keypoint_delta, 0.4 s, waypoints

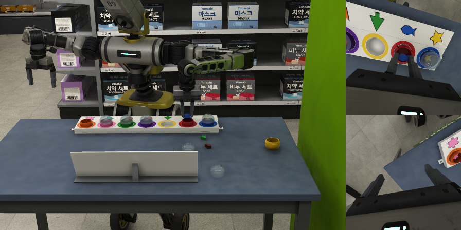R -595 606 1875, 0 100 0, 94 0 -35, 110. L 44 705 1729, 0 99 12, 100 0 -3, 27. Base. Camera 779, -1 38 92, 100 2 0

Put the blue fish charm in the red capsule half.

R500500500500501500500501501 L500516500495499500504499500 B500500500
